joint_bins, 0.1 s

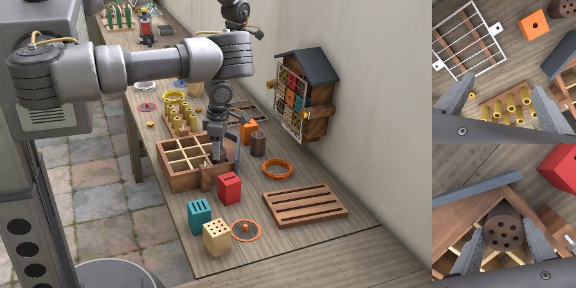R joints 91 -1 -115 91 -65 1 26, 474 -12 899, 0 0 -100, -41 -91 0, 50. L joints 112 24 -125 84 -66 22 110, 599 263 1047, 0 0 -100, -61 -79 0, 76. Torso joints 804. Base. Camera 231 -1013 1585, 19 82 -54, 97 -23 0

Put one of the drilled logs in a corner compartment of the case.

127 128 127 127 129 127 127 95 128 128 128 128 128 128 128 177 128 128 128 128
